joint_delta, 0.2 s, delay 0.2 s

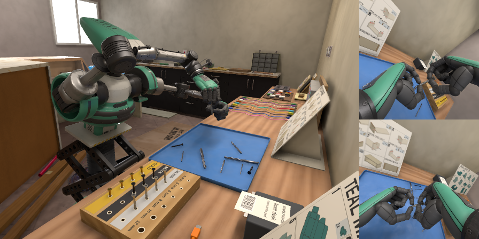R joints 143 -1 -103 83 87 -87 106, 544 114 189, 12 7 -99, 91 -40 8, 0, tips 18 36 106, 19 53 108, 7 44 67, -10 41 60, -21 40 55. L joints 64 70 -50 110 151 -30 13, 547 116 162, -17 -98 -10, -99 17 0, 0, tips 18 -36 107, 19 -54 108, 6 -44 64, -10 -42 58, -22 -41 52. Torso joints 135. Base. Camera 862 -737 426, -46 83 -32, 87 49 4

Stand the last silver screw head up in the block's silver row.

Rt500504498i500497498m500500500r500500500l500500500 L500500500500500500500513t500509500i499489500m500500506r501503504l500502503 B500500500
